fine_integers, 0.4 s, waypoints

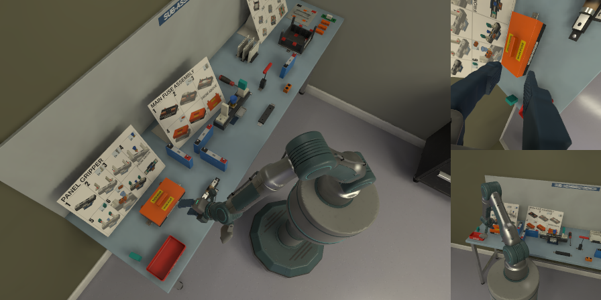R 371 528 170, 56 31 -77, -72 -27 -64, 42. Base. Camera 68 687 1334, 32 -35 -88, -67 -74 6
37141,52773,16988,-20707,13852,-4216,4178,0,0,0

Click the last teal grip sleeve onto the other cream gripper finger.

37137,52745,17026,-20693,13838,-4205,4178,-2257,5825,9
